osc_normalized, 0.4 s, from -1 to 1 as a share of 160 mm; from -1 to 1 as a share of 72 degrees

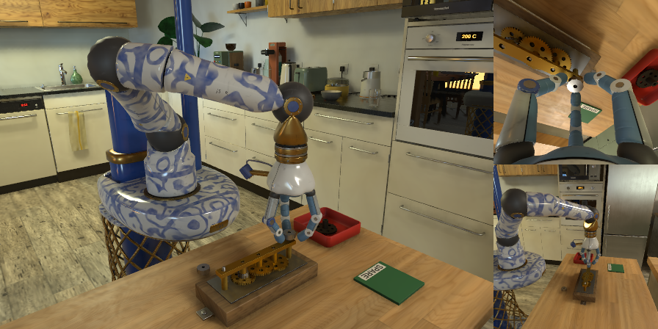R 502 11 939, 0 0 -100, 7 100 0, 31, tips 0 -23 147, 20 12 147, -20 12 146. Base. Camera 932 -462 1288, -72 62 -31, 65 76 -2

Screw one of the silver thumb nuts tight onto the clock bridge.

[-0.005, 0.001, 0.000, 0.002, 0.002, 0.713, 0.56, 0.000, 0.000, 0.000, 0.000, 0.000, 0.000, 0.000, 0.000, 0.000, 0.000, 0.000, 0.000]
